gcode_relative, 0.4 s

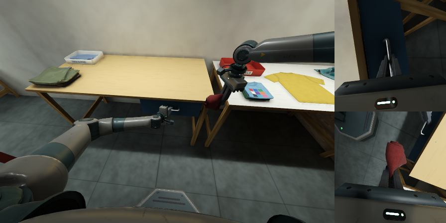R 610 -251 927, 0 0 -100, 97 23 0, 10. L 744 32 696, 84 -32 -44, -46 0 -89, 12. Base. Head 5 48. Camera 135 6 1353, 66 6 -75, 9 -100 0

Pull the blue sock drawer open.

T1 G91 G1 X-0.3 Y0.0 Z0.2 A0.0 B0.0 C0.0 S5.4
T2 G91 G1 X-15.1 Y0.3 Z0.2 A0.0 B0.0 C0.0 S0.0
